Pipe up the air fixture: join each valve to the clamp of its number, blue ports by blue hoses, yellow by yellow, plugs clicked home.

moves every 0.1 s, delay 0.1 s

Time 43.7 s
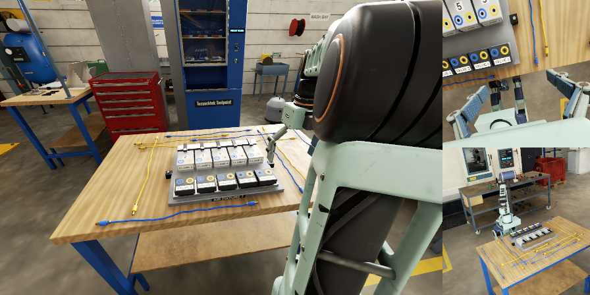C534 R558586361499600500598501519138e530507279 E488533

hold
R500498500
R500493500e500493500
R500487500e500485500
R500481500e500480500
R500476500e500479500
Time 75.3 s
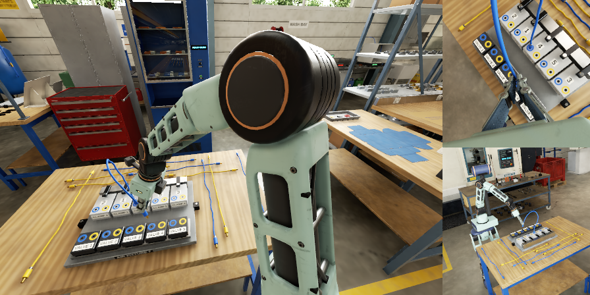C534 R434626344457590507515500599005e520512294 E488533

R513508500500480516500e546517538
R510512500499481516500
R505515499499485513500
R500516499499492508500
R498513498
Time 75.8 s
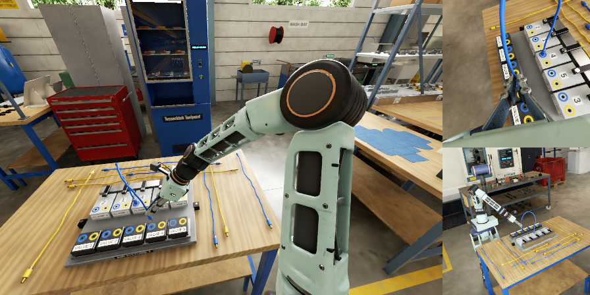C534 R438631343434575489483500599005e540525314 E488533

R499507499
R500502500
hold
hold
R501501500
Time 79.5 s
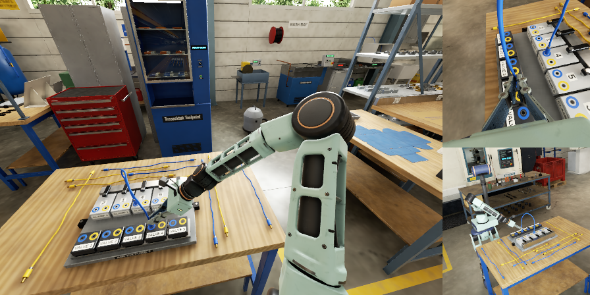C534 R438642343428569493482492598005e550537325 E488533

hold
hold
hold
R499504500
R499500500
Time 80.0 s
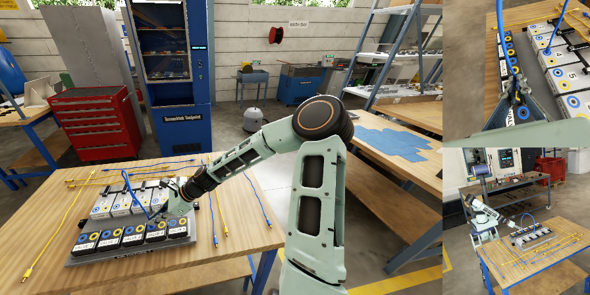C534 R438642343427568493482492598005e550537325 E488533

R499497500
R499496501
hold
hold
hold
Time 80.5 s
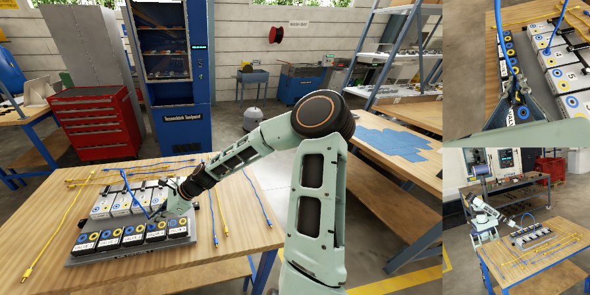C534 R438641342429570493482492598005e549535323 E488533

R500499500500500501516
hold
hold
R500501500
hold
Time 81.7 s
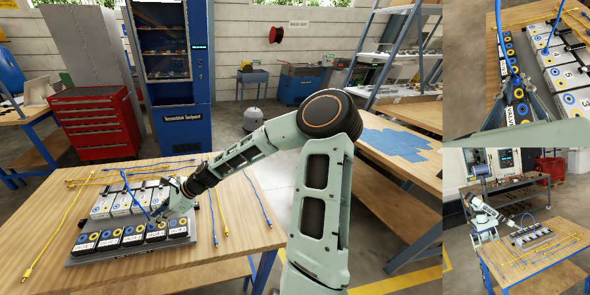C534 R442638343429570492482493598021e552531318 E488533

R534479525498493490500
R531487539500487482523
R525494547504484478500
R523498550507484476500
R521501551510484476500
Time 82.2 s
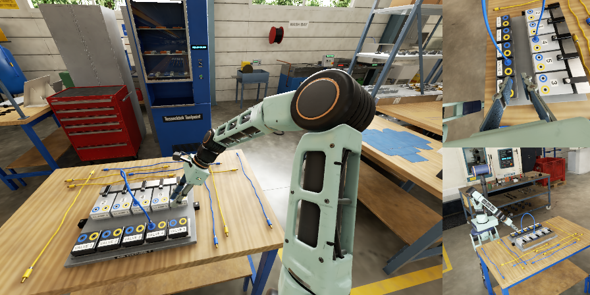C534 R459629361452586482463499593039e537525316 E488533

R518504552512484476500
R517506553514484477500
R516507554516484478500
R515509555517485479500
R514510557519485480500
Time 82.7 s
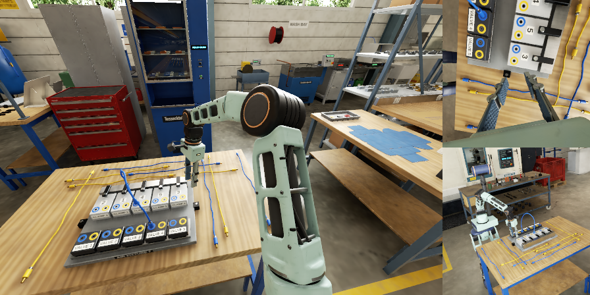C534 R468631386491599493439500579044e522532324 E488533

R513511559520484481500
R512511559520483483500
R510512560520482485500
R509512560521480487500
R507513559521479489500
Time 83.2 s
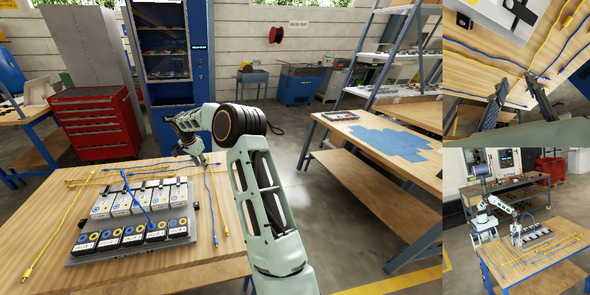C534 R476638421521592533416500555044e507543331 E488533

R506513559520477491500
R506515559519476493500
R505517556519476495500
R503520547516478497500
R501522538513481499500
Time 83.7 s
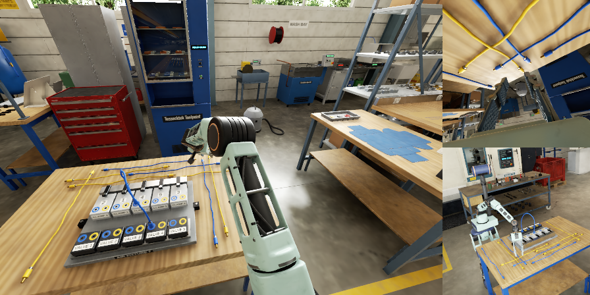C534 R481645450514574566402500520044e505550335 E488533

R500519524508487500500
R498515510504493500500
R498508503
R499504501
hold
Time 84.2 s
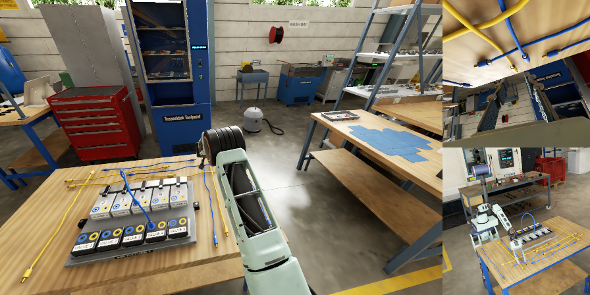C534 R482653461501564577400500501044e501559338 E488533

R499501500
hold
hold
hold
R501507500500500500492
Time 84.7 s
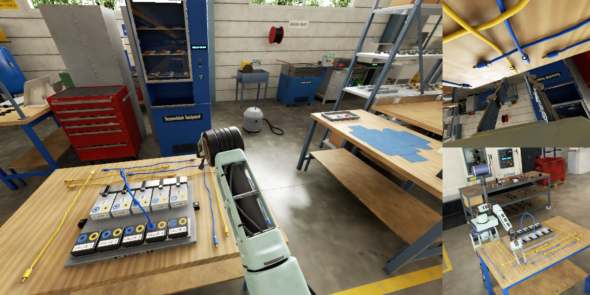C534 R481654461501564577400500501044e501559338 E488533

R502513501500500500484
R502517501e498511504
R502516501
R502514500
R500509501
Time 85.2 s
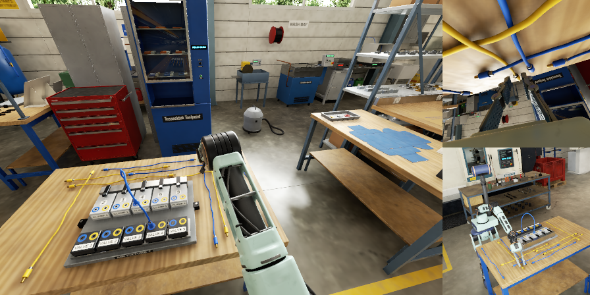C534 R482661461501564577400500501028e499563340 E488533

hold
hold
R500501499
R500501500500500500483
hold
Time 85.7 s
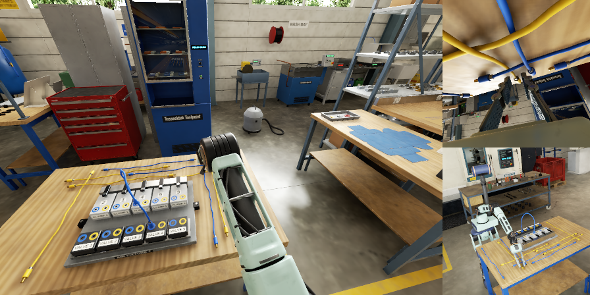C534 R482662462501564577400500501026e499565340 E488533

hold
hold
R500500502
R500500505
R500500505500500500489
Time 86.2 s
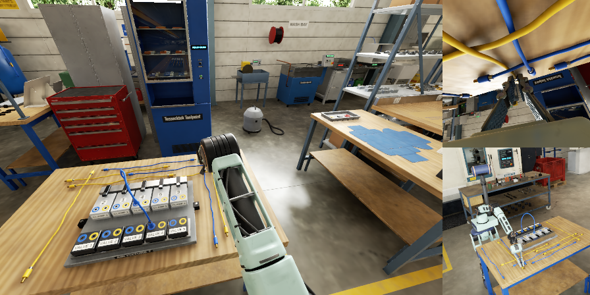C534 R482662462501564577400500501011e499565340 E488533

R500500503
hold
R500501501
hold
hold
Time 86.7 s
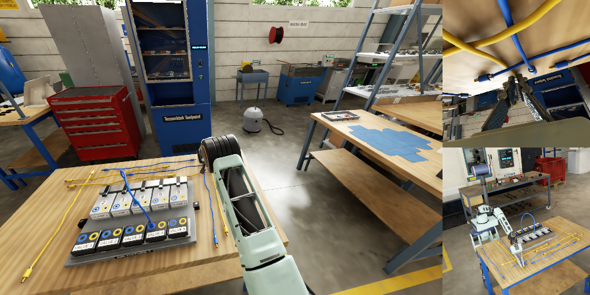C534 R482662463501564577400500501008e500566341 E488533

hold
hold
R501496501
R504491502500503500500
R514488505500510500500
R523489508500517500500
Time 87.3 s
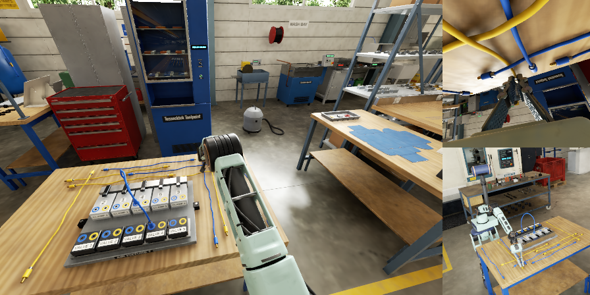C534 R484660464504564577400500505008e501565341 E488533

R530494511500520500500
R535498512500521500500
R535500511500518500500
R536499511501514500500
R535496511501510500500
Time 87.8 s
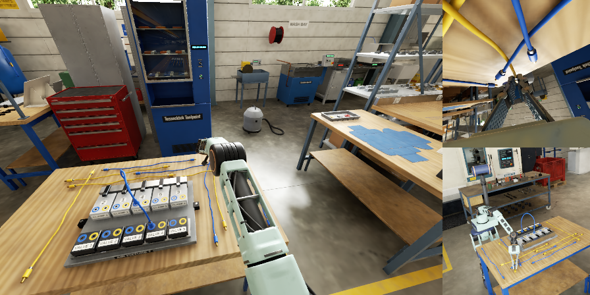C534 R501658469529565570408500539008e504573344 E488533

R535494510500507500500
R534491508500505500500
R532489507499503500500
R527484505498502501500
R523482503497502501500
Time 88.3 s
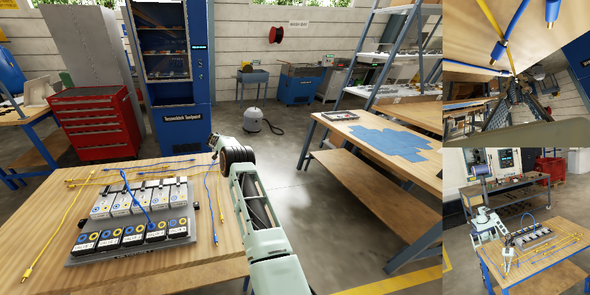C534 R521652474537566566413500549008e513577347 E488533

R515484501498501501500
R508491500499500501500
R503496500
hold
hold
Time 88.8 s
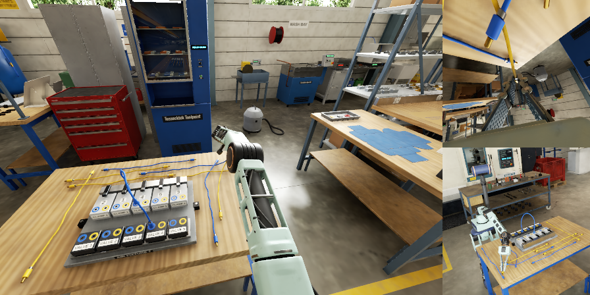C534 R525648474536568564413500550008e517575347 E488533

hold
hold
R500500500499500500500
hold
hold
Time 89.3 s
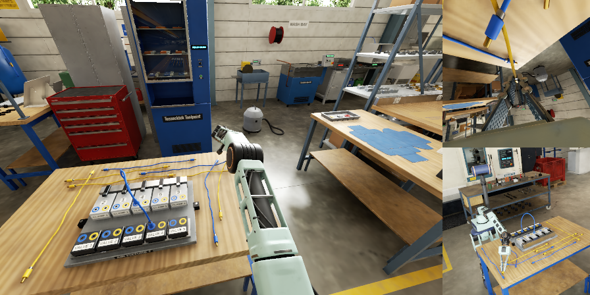C534 R525648474536568563413500549008e517575347 E488533

R500499500
R503499500
R509499501501501500500
R519498502502502499500
R529498503502503499500
R536498504502503499500
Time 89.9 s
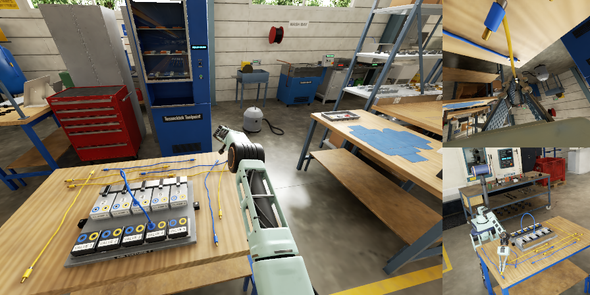C534 R529647475538567564414500551008e518575347 E488533

R540498505503504498500
R539498505503504498500
R536498504503504498500
R529498503502503498500
R519499502
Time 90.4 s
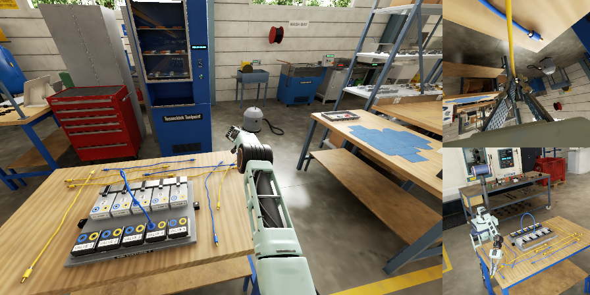C534 R551646477545563564418500557008e525577348 E488533

R509500501501501499500
hold
R500499500
hold
hold
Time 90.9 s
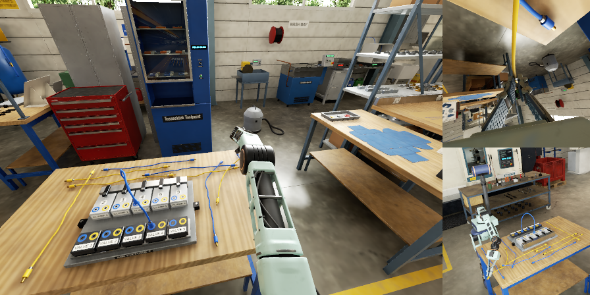C534 R555646477546561564419500558008e526578349 E488533

hold
R499492500501500500500
R498482500502499499500
R497467499504499497500
R497455499506499496500
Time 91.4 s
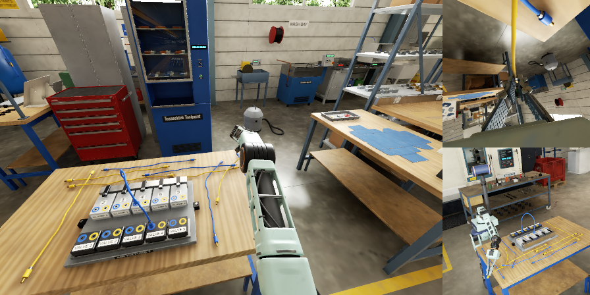C534 R555641477546559566418500558008e525571347 E488533

R496448498507499495500e493465488
R496446498508498495500
R495446499508498495500
R494446500508498494500
R492447500508498494500
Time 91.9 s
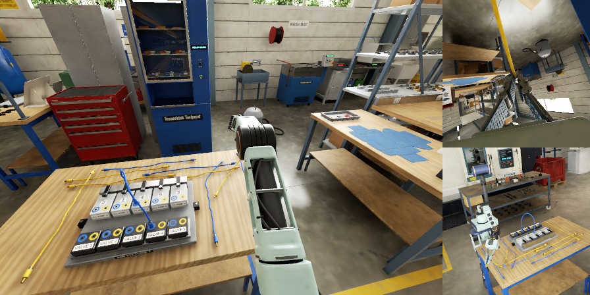C534 R553615477549546574417499555008e521556341 E488533

R490446501508498495500
R488447501508498495500
R486448501508497495500
R484449501507497496500
R483449501505497497500
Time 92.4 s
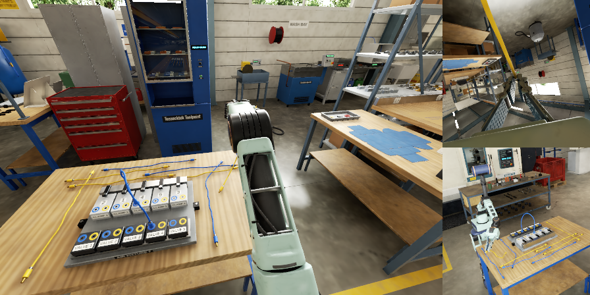C534 R547586477549529582414500551008e515545334 E488533

R481450501505497498500
R480450501504497498500
R480450501503497498500
R482451501503497499500
R484453501503497499500
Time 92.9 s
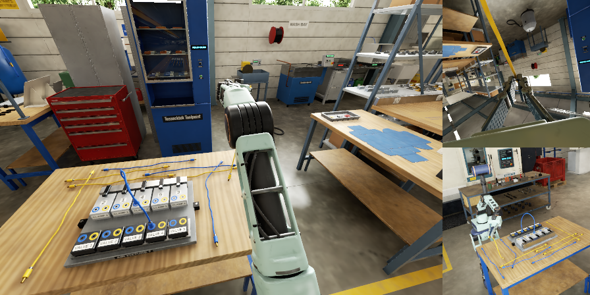C534 R536556478545520587411500546008e514539330 E488533

R487458501502498499500
R491470501
R496483501
R499492501
hold
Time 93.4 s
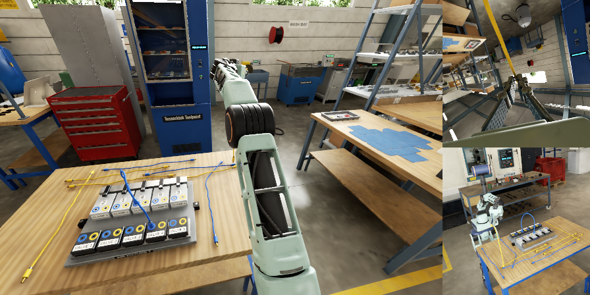C534 R530540478543518588410500544008e514541331 E488533

R500500500
hold
hold
hold
hold
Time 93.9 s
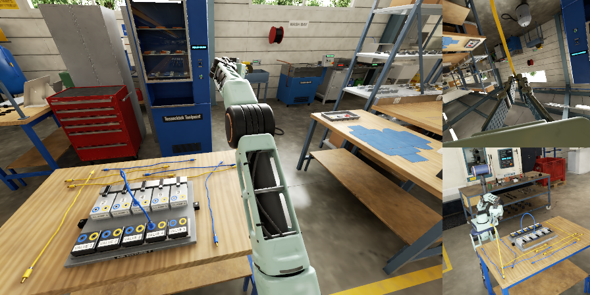C534 R530539478543518589410500544008e514541331 E488533

hold
hold
hold
hold
hold
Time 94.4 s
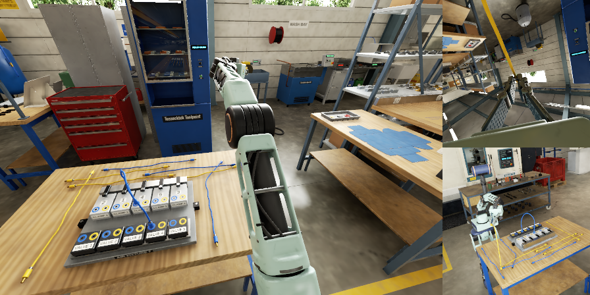C534 R530539478543518589410500544008e514541331 E488533

hold
hold
hold
hold
hold
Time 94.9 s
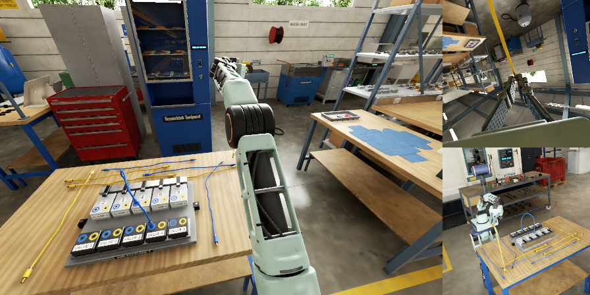C534 R530539478543518589410500544008e514541331 E488533

hold
hold
hold
hold
hold
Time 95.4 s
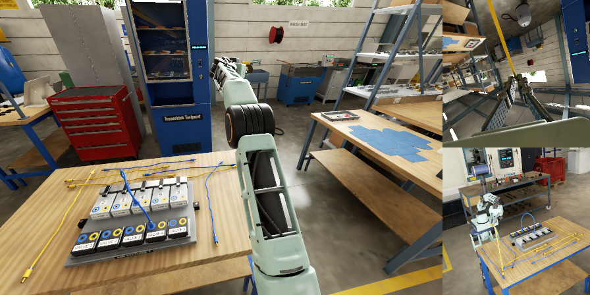C534 R530539478543518589410500544008e514541331 E488533

hold
hold
hold
hold
hold
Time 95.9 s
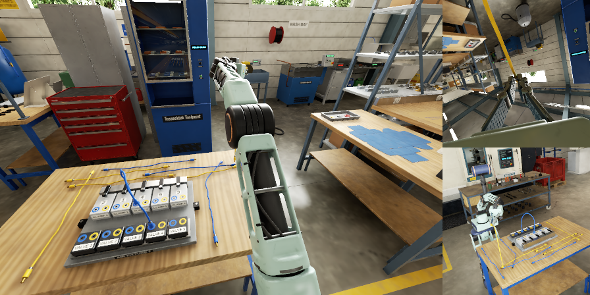C534 R530539478543518589410500544008e514541331 E488533

hold
hold
hold
hold
hold
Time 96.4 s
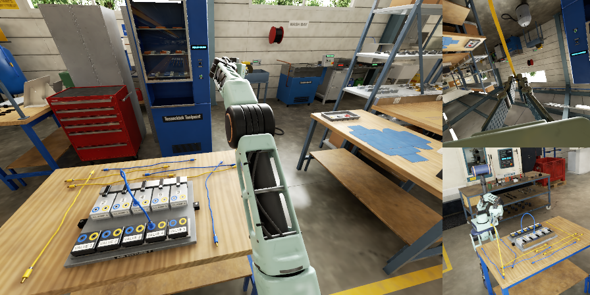C534 R530539478543518589410500544008e514541331 E488533

hold
hold
hold
hold
hold
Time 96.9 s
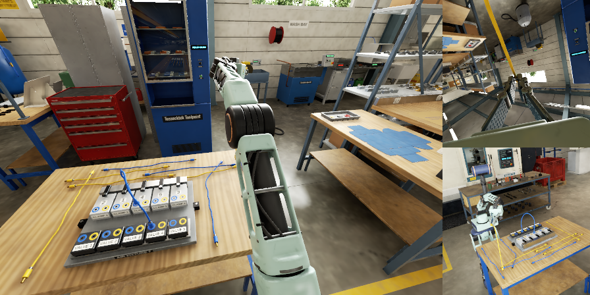C534 R530539478543518589410500544008e514541331 E488533

hold
hold
hold
hold
hold
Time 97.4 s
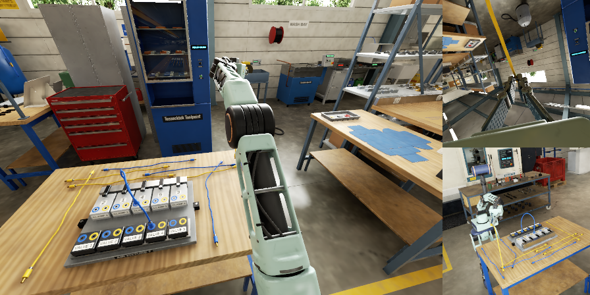C534 R530539478543518589410500544008e514541331 E488533

hold
hold
hold
hold
hold
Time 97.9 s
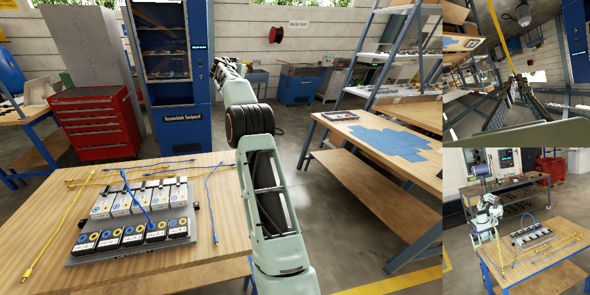C534 R530539478543518589410500544008e514541331 E488533

hold
hold
hold
hold
hold
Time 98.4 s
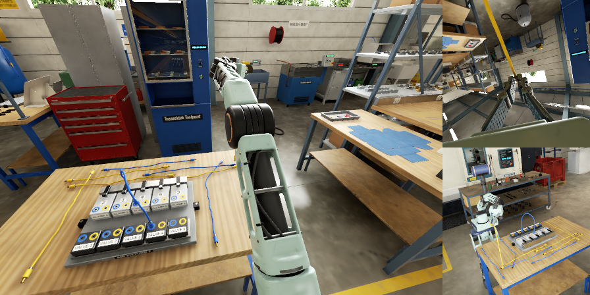C534 R530539478543518589410500544008e514541331 E488533

hold
hold
hold
hold
hold
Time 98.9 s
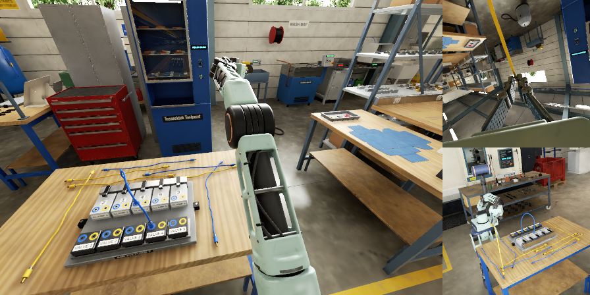C534 R530539478543518589410500544008e514541331 E488533

hold
hold
hold
hold
hold
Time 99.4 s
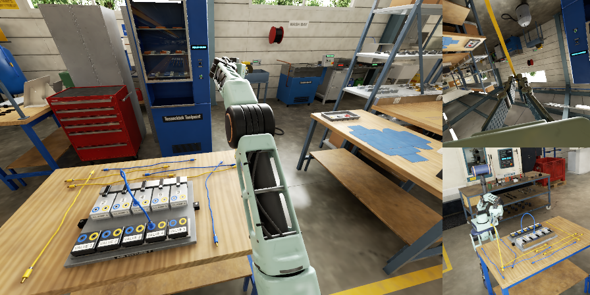C534 R530539478543518589410500544008e514541331 E488533

hold
hold
hold
hold
hold
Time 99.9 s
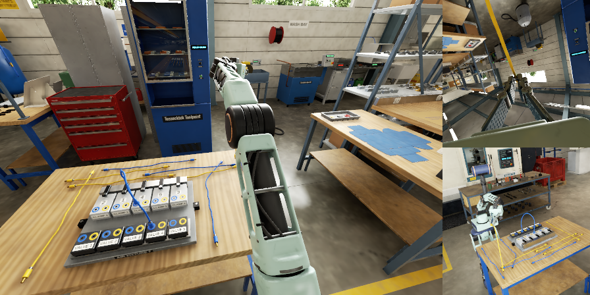C534 R530539478543518589410500544008e514541331 E488533

hold
hold
hold
hold
hold
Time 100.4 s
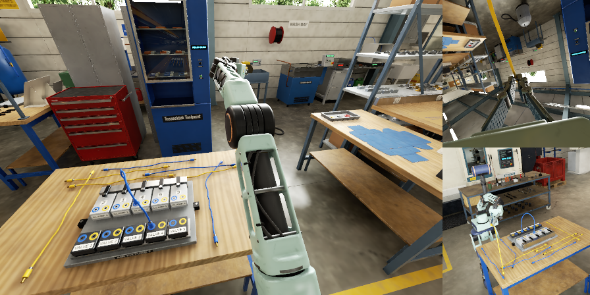C534 R530539478543518589410500544008e514541331 E488533

hold
hold
hold
hold
hold
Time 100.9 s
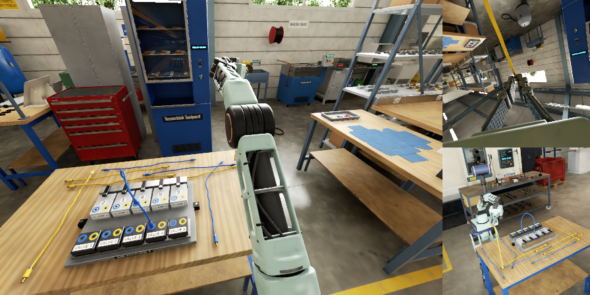C534 R530539478543518589410500544008e514541331 E488533

hold
hold
hold
hold
hold
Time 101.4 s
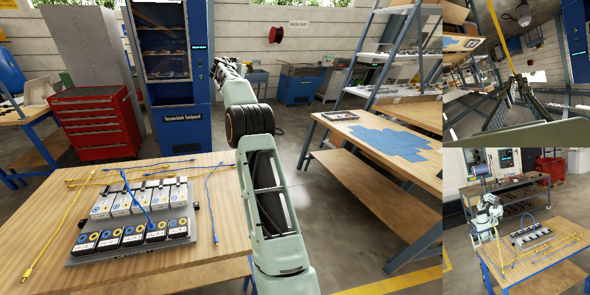C534 R530539478543518589410500544008e514541331 E488533

hold
hold
hold
hold
hold
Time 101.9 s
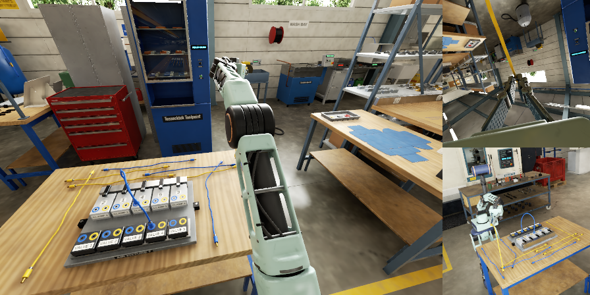C534 R530539478543518589410500544008e514541331 E488533

hold
R498500491499502500500
R496499481497506501500
R493498464495512503500
R491500452493516505500
